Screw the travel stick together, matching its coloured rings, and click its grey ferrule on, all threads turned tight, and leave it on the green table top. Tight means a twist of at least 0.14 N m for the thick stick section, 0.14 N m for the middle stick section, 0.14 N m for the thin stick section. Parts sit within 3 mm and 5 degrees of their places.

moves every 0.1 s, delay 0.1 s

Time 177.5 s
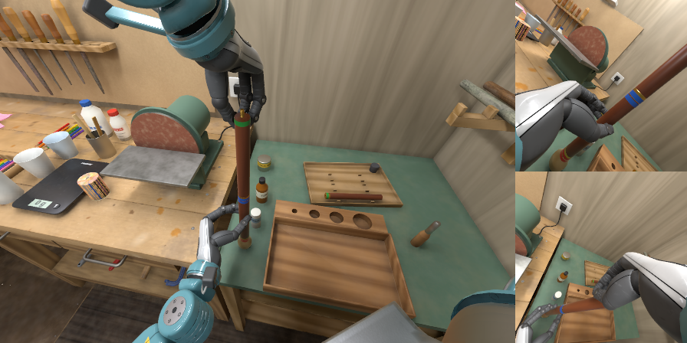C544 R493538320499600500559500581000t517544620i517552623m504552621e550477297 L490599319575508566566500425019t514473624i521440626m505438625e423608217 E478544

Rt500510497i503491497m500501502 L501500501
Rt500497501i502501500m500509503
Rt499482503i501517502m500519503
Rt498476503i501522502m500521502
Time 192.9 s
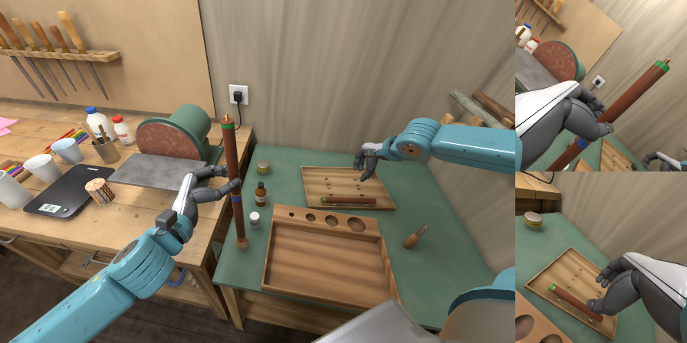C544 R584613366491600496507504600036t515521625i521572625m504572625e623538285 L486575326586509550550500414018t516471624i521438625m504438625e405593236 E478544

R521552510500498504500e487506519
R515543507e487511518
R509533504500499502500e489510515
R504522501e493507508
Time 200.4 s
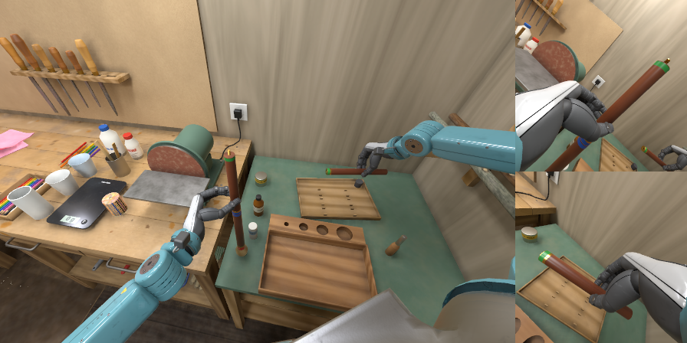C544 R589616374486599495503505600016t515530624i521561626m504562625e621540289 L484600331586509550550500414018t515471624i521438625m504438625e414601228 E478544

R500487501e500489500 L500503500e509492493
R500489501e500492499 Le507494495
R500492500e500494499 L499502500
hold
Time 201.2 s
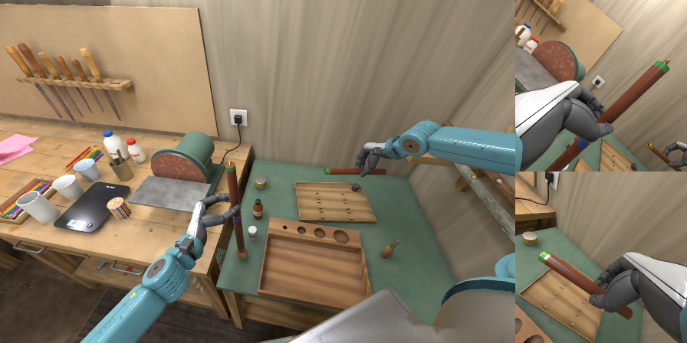C544 R589617375486599495503505600016t515530624i521561626m504562625e620542290 L484606332586509550550500414018t515471624i520438625m504438625e417604226 E478544

R492491497501492496500
R485484495502485493500
R479479492503478490500
R473473490504471487500
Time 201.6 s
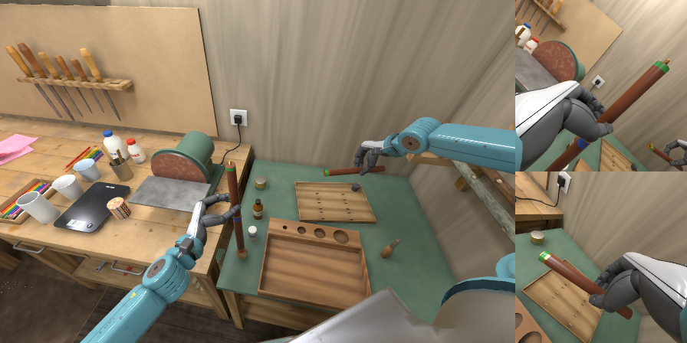C544 R585612374494600496488503599016t515530624i521561626m504562625e621540289 L484606332586509550550500414018t515471624i520438625m504438625e417604226 E478544

R469470487506467485500
R467468486508465485500
R468468485509465485500
R469467485511465487500
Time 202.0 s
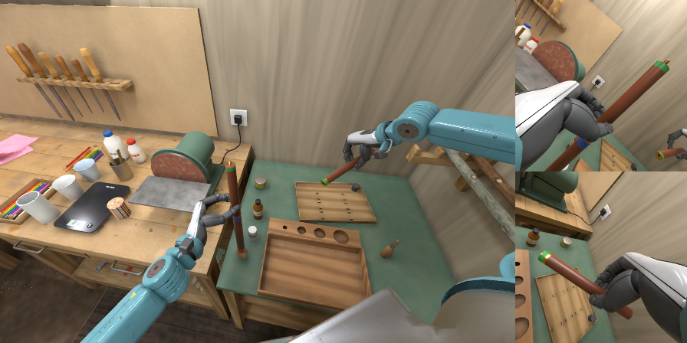C544 R572599368516598509443502582016t515530624i521561626m504562625e622538288 L484606332586509550550500414018t515471624i520438625m504438625e417604226 E478544

R469468484513465489500
R470468484514465491500
R471469485515465492500
R472469485516465494500
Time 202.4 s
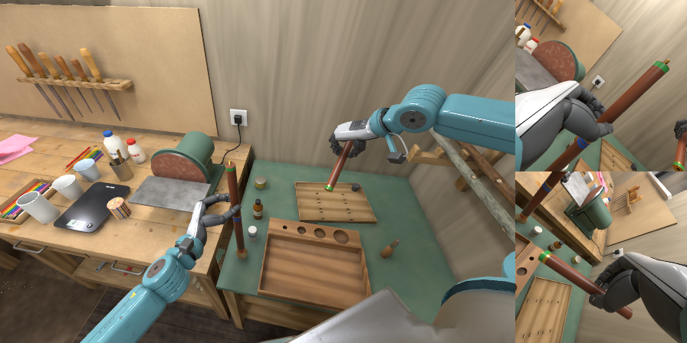C544 R560585363520590538410501544016t515530624i521561626m504562625e623535285 L484606332586509550550500414018t515471624i520438625m504438625e417604226 E478544

R472469485517465497500
R473470486517465499500
R475471487517466501500
R477472488516468503500
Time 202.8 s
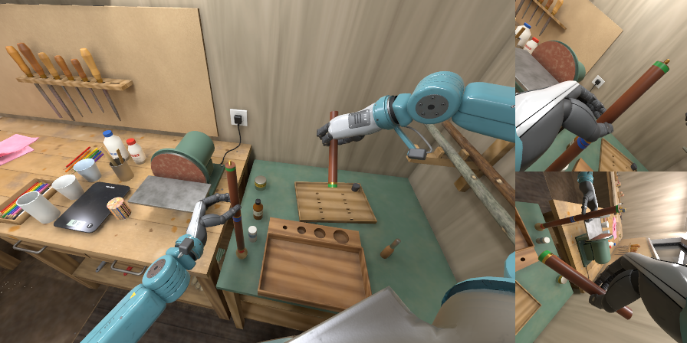C544 R547571357497577564400501494016t515530624i521561626m504562625e625532281 L484606332586509550550500414018t515471624i520438625m504438625e417604226 E478544

R477473489515468505500
R477473490514468507500
R476472490514467509500
R475470490513465511500
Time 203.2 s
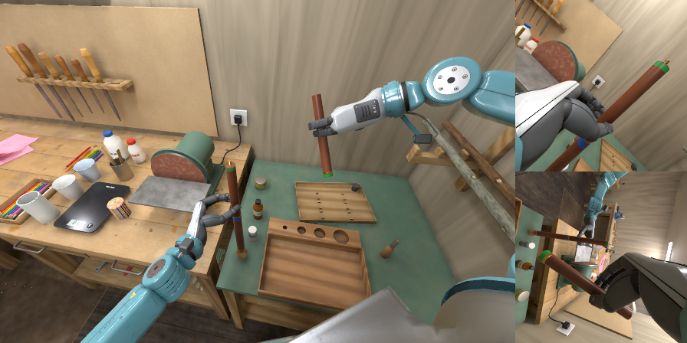C544 R536559352459560569414499449016t515530624i521561626m504562625e624533284 L484606332586509550550500414018t515471624i520438625m504438625e417604226 E478544

R473470491512464513500
R473470492511465514500
R473470492510465515500
R472471492507465516500
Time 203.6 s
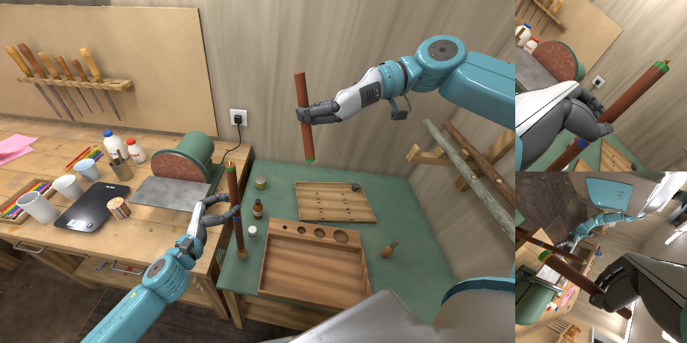C544 R523545347419538545451498413016t515530624i521561626m504562625e615540298 L484606332586509550550500414018t515471624i520438625m504438625e417604226 E478544

R470473492505467516500e453526545
R468478491503471513500e447527541
R467486490502475509500e445524534
R465493489501481506500e449519526
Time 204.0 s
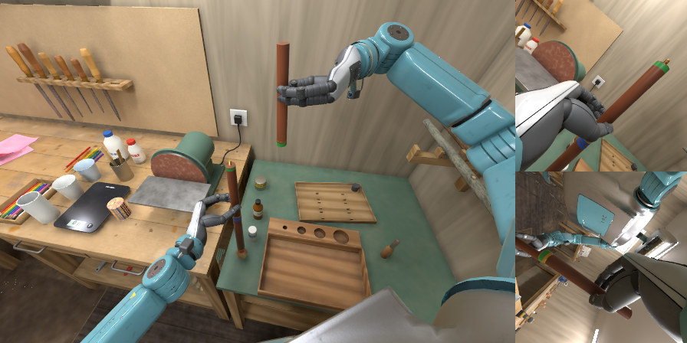C544 R512535342402518509491498400016t515530624i521561626m504562625e599548312 L484606332586509550550500414018t515471624i520438625m504438625e417604226 E478544

R464498487500485503500e453516519
R465502487500488501500e455516514
R467503488500490500500e460511510
R473504491500493500500
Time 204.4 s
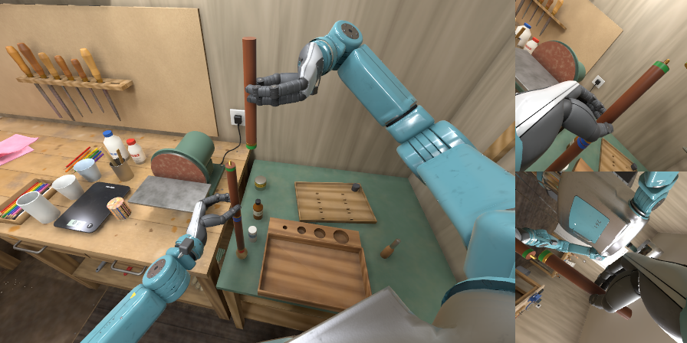C544 R495533336402513483517500402016t515530624i521561626m504562625e574557322 L484606332586509550550500414018t515471624i520438625m504438625e417604226 E478544

R480504493500495500500
R489504496500497500500
R495503498500498500500
R498502500
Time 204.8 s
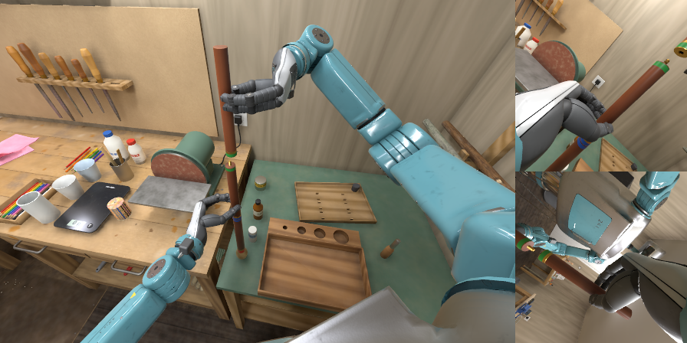C544 R488535333404513476524500403016t515530624i521561626m504562625e568558323 L484606332586509550550500414018t515471624i520438625m504438625e417604226 E478544

R499501500
hold
hold
hold
R500502501
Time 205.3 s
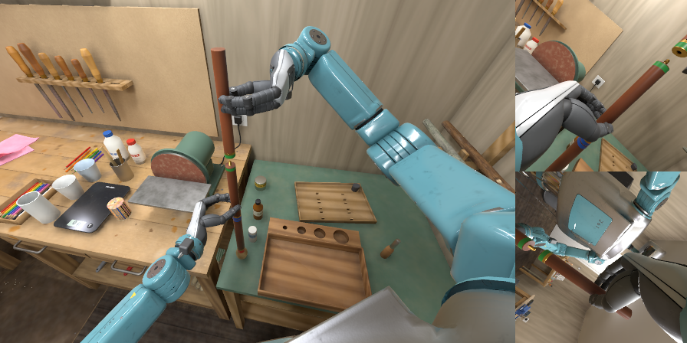C544 R487535333404513475525500403016t515530624i521561626m504562625e568558323 L484606332586509550550500414018t515471624i520438625m504438625e417604226 E478544

R499504501
R499506502499500500500
R499507502
R499506502
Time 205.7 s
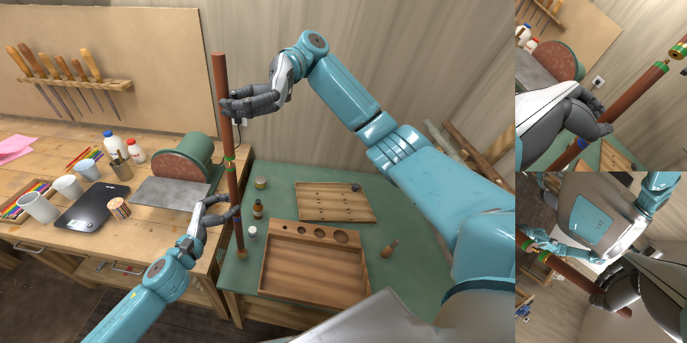C544 R487537333404512475525499403016t515530624i521561626m504562625e568559323 L484606332586509550550500414018t515471624i520438625m504438625e417604226 E478544

R499504501
R499502501
hold
hold
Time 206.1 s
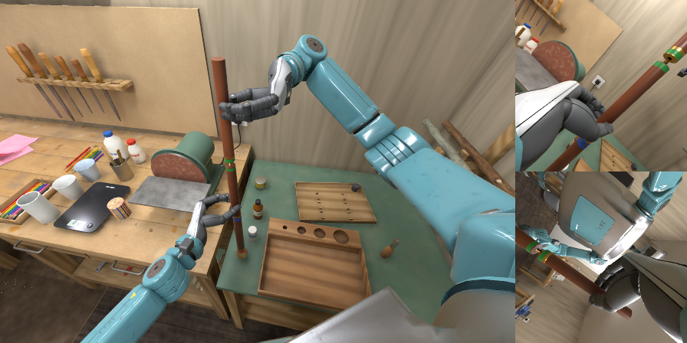C544 R487538333404512475525499403016t515530624i521561626m504562625e568559323 L484606332586509550550500414018t515471624i520438625m504438625e417604226 E478544

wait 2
R500501500
R500502500
R500503500
R500504500
R500505500
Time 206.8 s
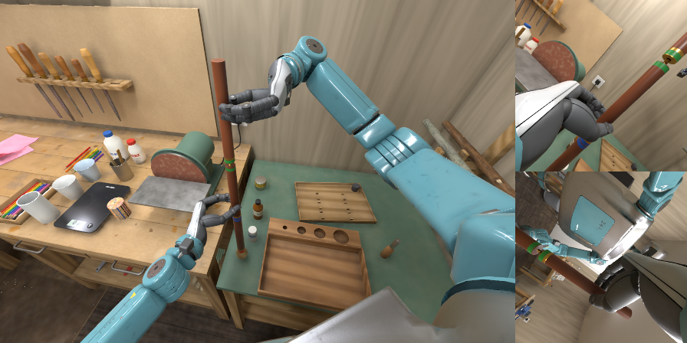C544 R487539333404512475525499403016t515530624i521561626m504562625e568560323 L484606332586509550550500414018t515471624i520438625m504438625e417604226 E478544

R500506500
R500505500
R500503500
hold
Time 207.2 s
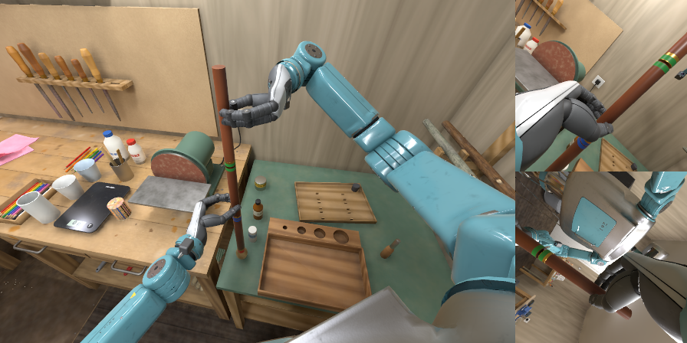C544 R487541333404512475525499403016t515530624i521561626m504562625e568561322 L484606332586509550550500414018t515471624i520438625m504438625e417604226 E478544

hold
R500501501
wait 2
R500501499499505500500
R500501498499511499500e515513492
R501501497500521499500
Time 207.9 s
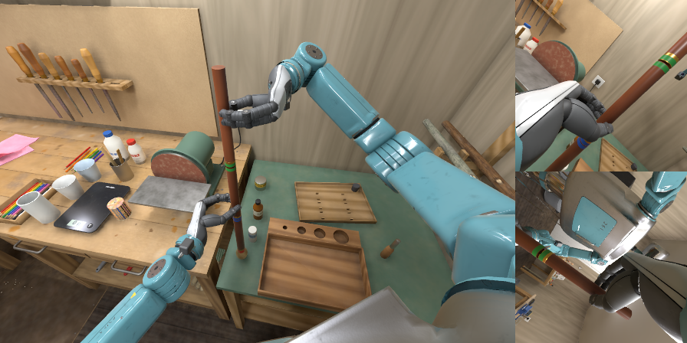C544 R487542333403512480520498402016t514530624i521561625m504562625e571563321 L484606332586509550550500414018t515471624i520438625m504438625e417604226 E478544

R500501496500531499500
R499502495500540499500
R498502495500544499500e560494471
R498501495500538499500
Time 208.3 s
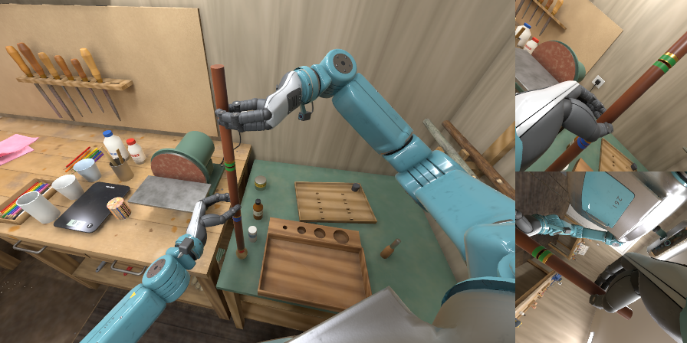C544 R486542333405514527472498404016t514530624i520561625m504562625e592566311 L484606333586509550550500414018t515470624i519438625m504437625e417604227 E478544

R498501496500527500500
R499501498500514501500
R500501500500505501500
hold
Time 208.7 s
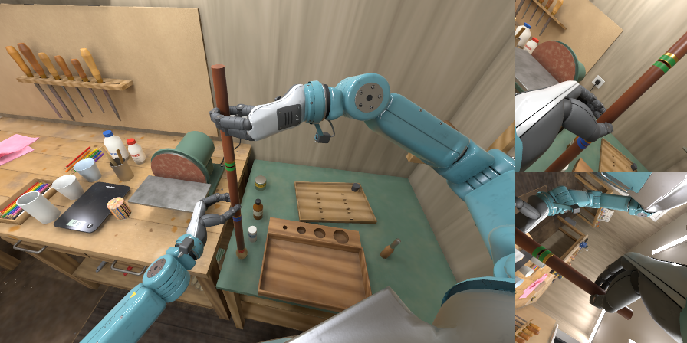C544 R486541332419514557443498418016t514530624i520561625m504562625e601560307 L484606333586509550550500414018t515470624i519438625m504437625e417604227 E478544

hold
Rt503515496i500490497m500496499
Rt501505499i500497499m500499500
R500500501t500499500i500501500m500501500
Rt500499500i500501500
Rt500498500i500501500m500502500
Rt500498500i500502500m500502500
Rt500495500i500507500m500506500
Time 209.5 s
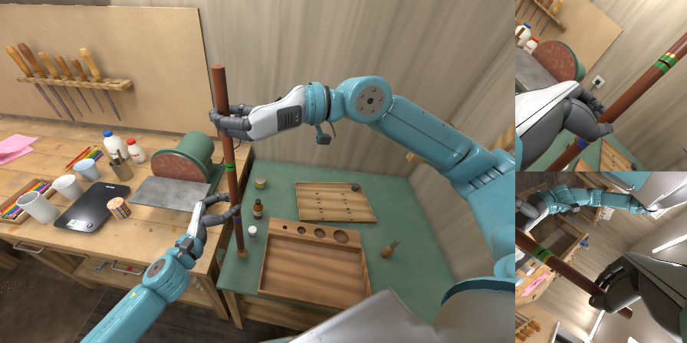C544 R486541332419514557442498419021t514528624i521564626m504565626e601560307 L484606332586509550550500414018t515470624i519438625m504438625e417604226 E478544

Rt501496500i500507500
Rt501497500
Ri500501500 Lt502463483m501515493
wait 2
R500499501
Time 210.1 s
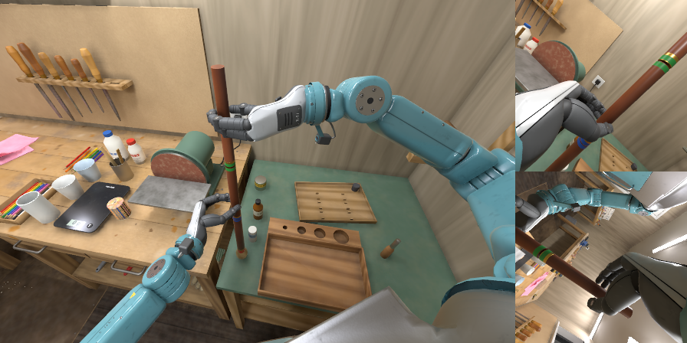C544 R486541332419514557442498419031t515524624i521570626m504570626e601560307 L484606332586509550550500414018t515471624i519438625m504438625e417604226 E478544

R500498501
R500497501500500499500
R499497500498502497500
R499496500494503493500
